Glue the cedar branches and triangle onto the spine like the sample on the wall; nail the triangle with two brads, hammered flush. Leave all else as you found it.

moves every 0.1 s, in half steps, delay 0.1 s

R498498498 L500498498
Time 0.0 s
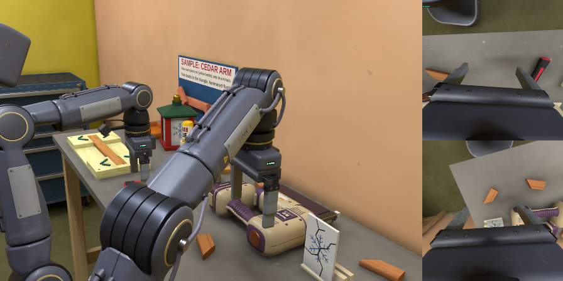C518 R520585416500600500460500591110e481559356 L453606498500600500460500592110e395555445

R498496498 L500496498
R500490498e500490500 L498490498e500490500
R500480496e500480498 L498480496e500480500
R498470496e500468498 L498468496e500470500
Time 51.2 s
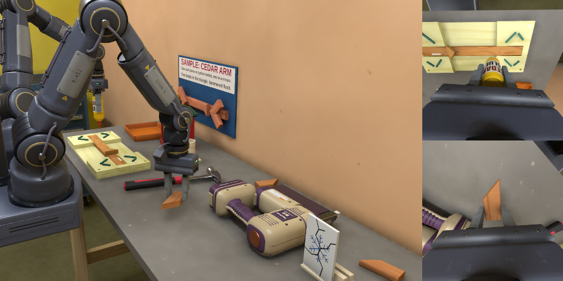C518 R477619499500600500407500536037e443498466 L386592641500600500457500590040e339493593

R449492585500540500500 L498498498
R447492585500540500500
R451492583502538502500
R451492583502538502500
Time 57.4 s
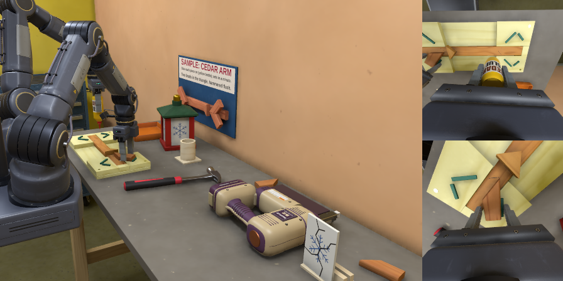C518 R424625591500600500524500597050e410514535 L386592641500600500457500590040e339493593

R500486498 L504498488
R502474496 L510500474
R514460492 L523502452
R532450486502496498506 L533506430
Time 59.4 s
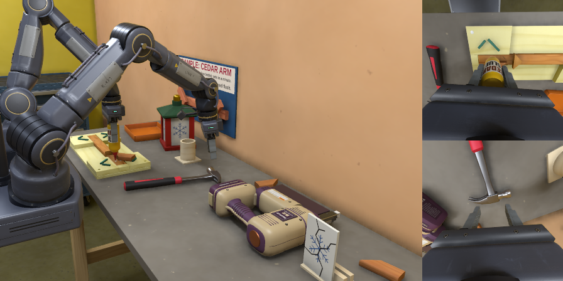C518 R506612564513599504486498599056e448515513 L413606588500600500457500590040e357494594

R609492462500484494500 L488498516
R607494462500486494500 L488498516
R605492462500486494500 L490498514
R601494463500486494500 L490496512
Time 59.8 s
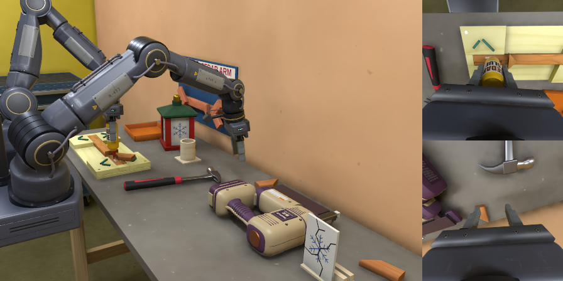C518 R528610556516599506475498597056e459523509 L411606592500600500457500590040e355493594

R588502467500488494500 L494488506
R570512473500490494500 L494476506
R538518485 L490462516
R512520494 L482454532
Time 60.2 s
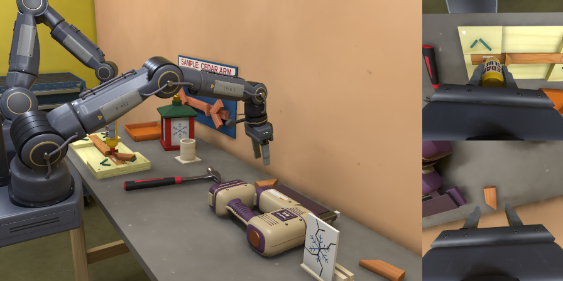C518 R545612550519598507467500594056e468536506 L410603594500600500457500590040e352493594

R498514500 L469460560
L457474583
L451482599
L451484599
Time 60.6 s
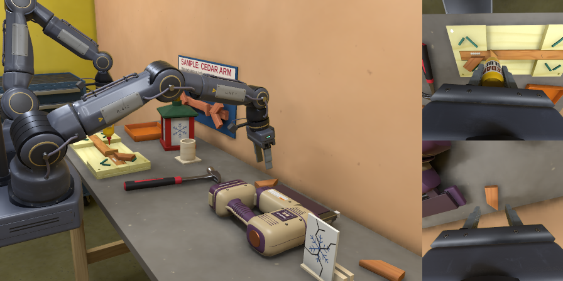C518 R546614550519598507467500594056e469539507 L403597607500600499457501590040e343491591

L451482599
L451482595
L455484585
L461486573
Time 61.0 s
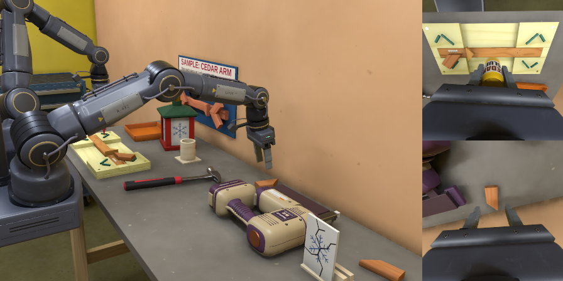C518 R546614550520598507467500594056e469539506 L393593627500600499457500590040e339492591

L473490550
L484494530
L494496512
hold
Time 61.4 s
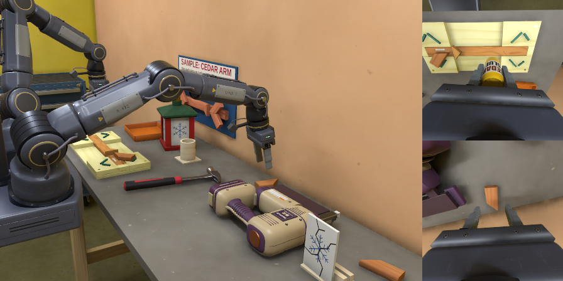C518 R546614550520598507467500594056e469539507 L388592637500600500457500590040e339492592

hold
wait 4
L500498496
hold
hold
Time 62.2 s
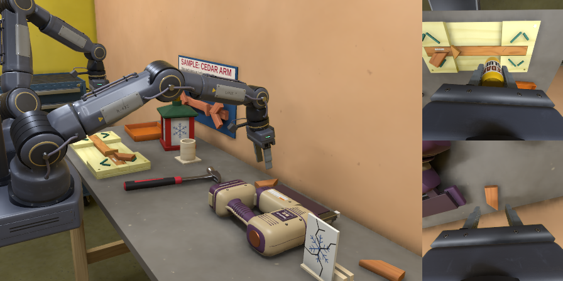C518 R546614550520598507467500594056e469539507 L388592637500600500457500590040e339492592

hold
R498508498
R500522498
R502542496500502500500
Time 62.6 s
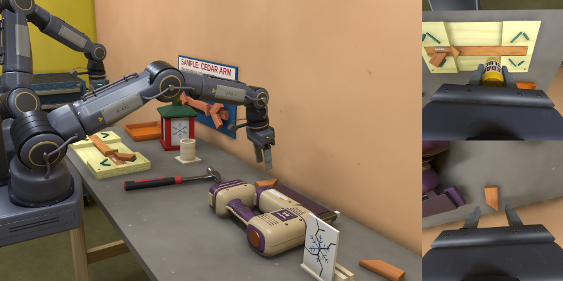C518 R546615550520598507467500594056e469539507 L389592637500600500457500590040e339492592

R502554494500504500500
R502560494
R500552496500502500500
R500542496
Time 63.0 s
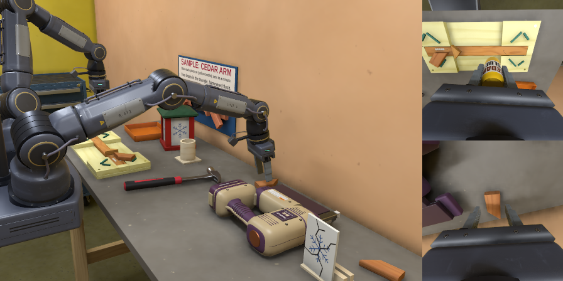C518 R547627550520598507468500595056e471544507 L389592637500600500457500590040e339492592

R498528496
R498512498
hold
R498500498
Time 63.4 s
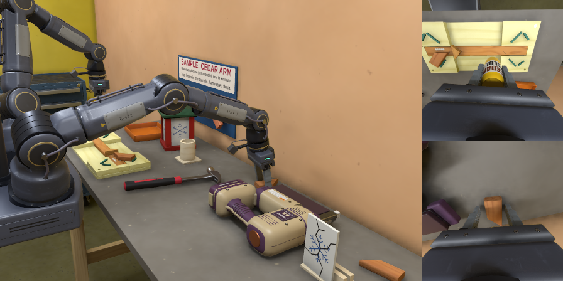C518 R547632550520598506469500595056e472548508 L389592637500600500457500590040e339492592

R498500498500500500475
hold
hold
hold
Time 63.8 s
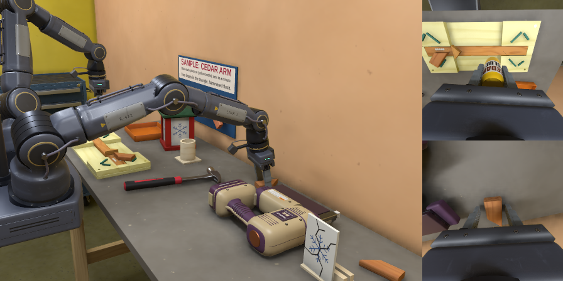C518 R547632550520598506469500595056e472548508 L389592637500600500457500590040e339492592

hold
hold
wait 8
R500488498
R498476498
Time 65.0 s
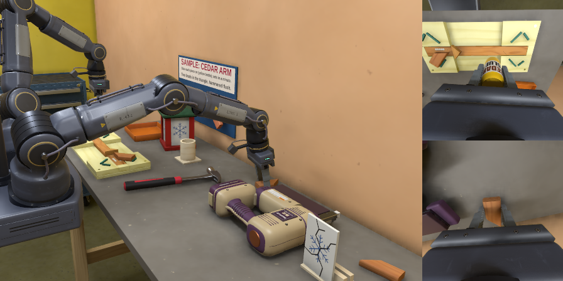C518 R547632550519598506469500595037e472548508 L389592637500600500457500590040e339492592

R492456500
R480444504500496500500
R448450511500488500500
R416472519500482500500
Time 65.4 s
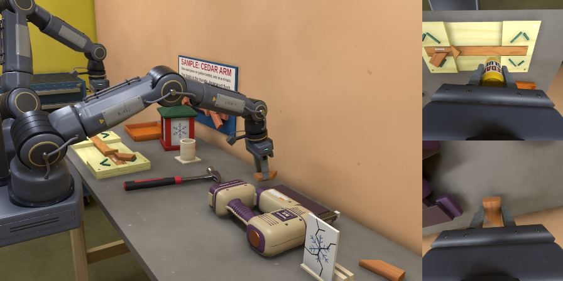C518 R544623550520598507467500594037e470542507 L389592637500600500457500590040e339492592

R396484522498480502500
R392488524498478502500
R390490524500476502500
R392492524500476502500
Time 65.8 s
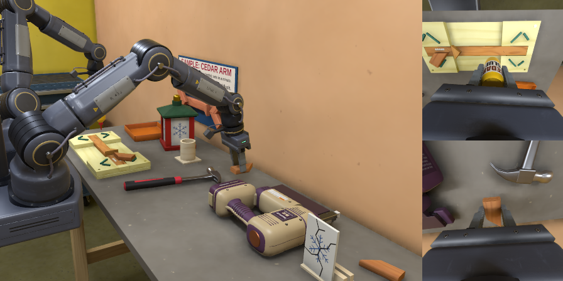C518 R524620555518598509453501588037e461525506 L389592637500600500457500590040e339492592

R392492524500478502500
R390490526498478502500
R390490524498476502500
R392490524500476502500
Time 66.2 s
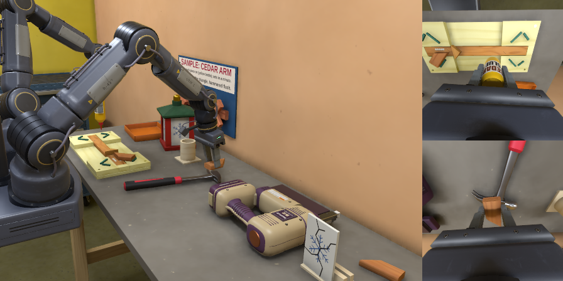C518 R501618561516598511440501580037e452514506 L389592637500600500457500590040e339492592

R392490524500478502500
R394490524500478502500
R392492524500478502500
R394492524502476500500
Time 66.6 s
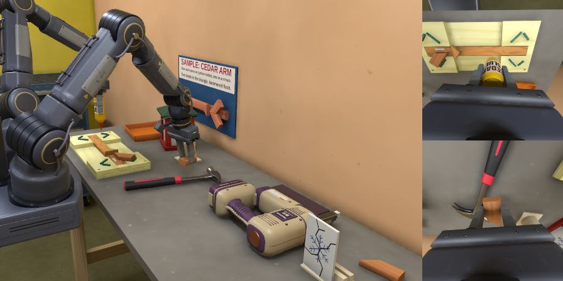C518 R479617566513598513427500569037e444507507 L389592637500600500457500590040e339492592

R394492524500478500500
R390490524500476500500
R390488524500476500500
R394490524502478500500
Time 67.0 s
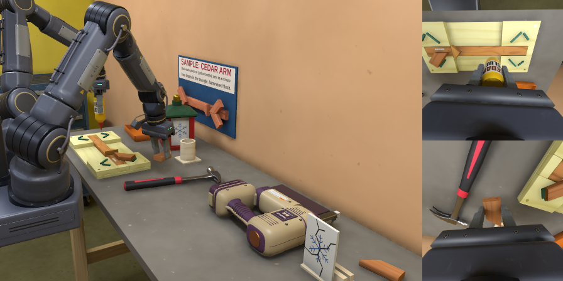C518 R457615571511598515417500556037e435503509 L388592637500600500457500590040e339492592

R392490524502478500500
R390492524502476500500
R392490524502476500500
R394492524502478500500
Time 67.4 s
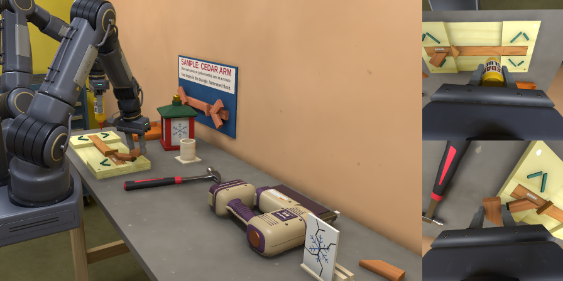C518 R435613577508598518409500541037e425500512 L388592637500600500457500590040e339492592

R396492522502478500500
R402494521500480500500
R424506517500484500500
R448522511502488500500
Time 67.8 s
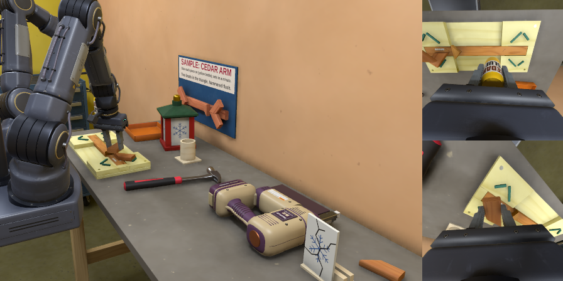C518 R414612582506598520404500527037e416499515 L388592637500600500457500590040e339492592

R476526504
R492518498
R498510498
R500506498
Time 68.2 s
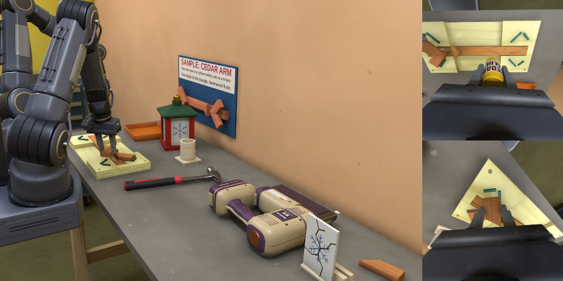C518 R410617583505598520403500524037e413501519 L389592637500600500457500590040e339492592

hold
hold
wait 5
R502510496
R504520498
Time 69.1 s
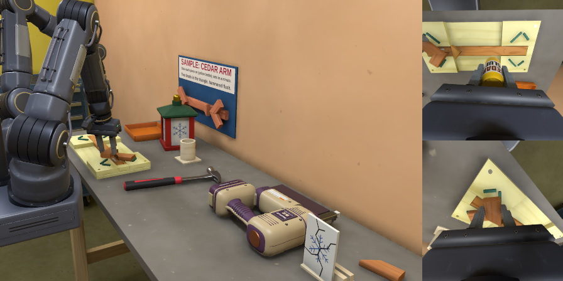C518 R410618583505598520403500524037e412501520 L388592637500600500457500590040e339492592

R506524498
R504518500
R502514500
R500510498
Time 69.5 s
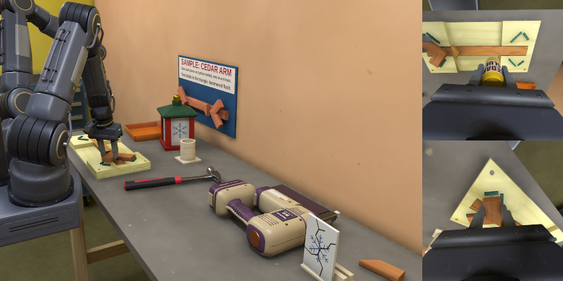C518 R411622583505598520403500524037e413503523 L389592637500600500457500590040e339492592

R500508496
R498506496
R498506498
R498506498
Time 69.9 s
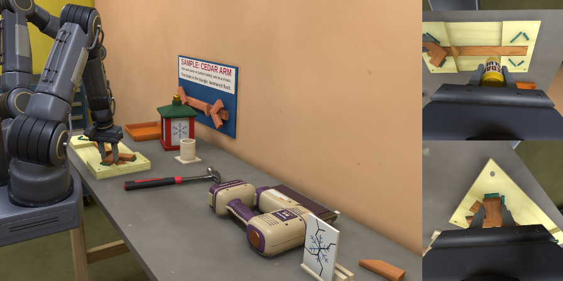C518 R411624583505598520403500524037e412504524 L388592637500600500457500590040e339492592

hold
R500506498
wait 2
R500504498500500500513 L494500504
R500502498 L486504510
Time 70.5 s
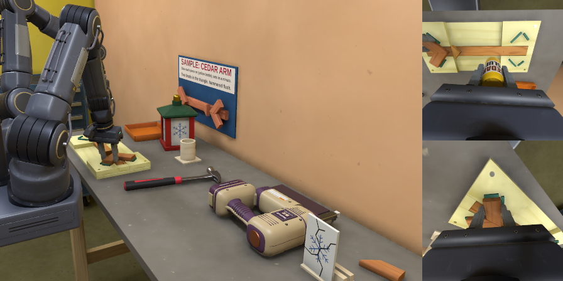C518 R411624583505598521403500524037e412504524 L388592637500600500457500590040e339492592

L472512522
L461520533
L453530541
L453534541
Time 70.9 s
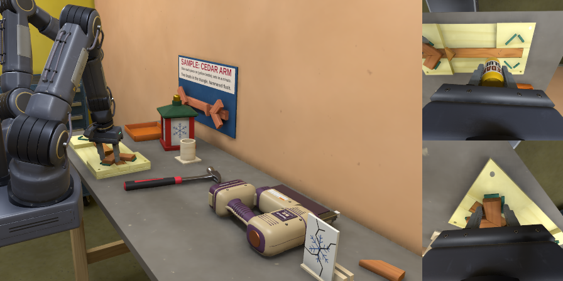C518 R411625583505598520403500524050e412505525 L384595642500600500457500590040e340493594

L466538527
R498496496 L482540514
R498486496 L496532500
R500474494 L498520498
